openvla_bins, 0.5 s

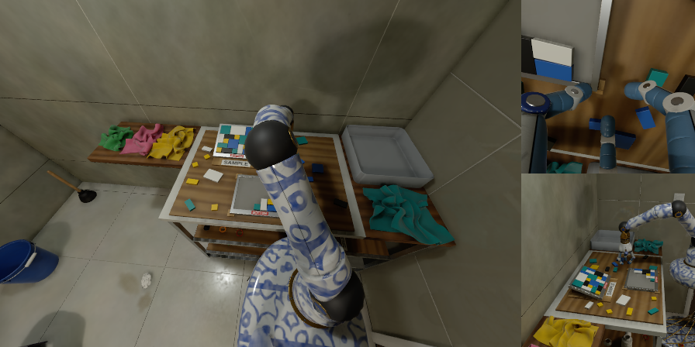R 105 -35 791, 11 65 75, 41 -72 56, 42, tips 0 -29 147, 25 14 147, -25 14 147. Base. Head 6 53. Camera 703, 0 -60 -80

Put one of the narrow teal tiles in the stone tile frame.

144 106 183 141 137 167 75 128 128 128 128 128 128 128 128 128 128 128 128 128 128
